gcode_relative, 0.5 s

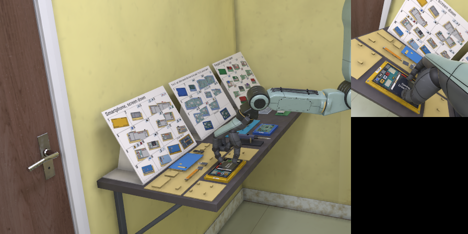R 475 218 44, -4 4 -100, 100 3 -3, 20, tips 20 29 148, 20 84 150, 8 52 89, -13 48 80. Base. Camera -142 1501 649, 52 -80 -29, -85 -52 -9

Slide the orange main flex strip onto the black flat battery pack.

G91 G1 X5.6 Y6.7 Z4.9 A0.1 B-0.5 C5.0 S30.4
M100 (thumb) -0.1 -7.4 0.0
M100 (index) 0.2 7.6 0.0
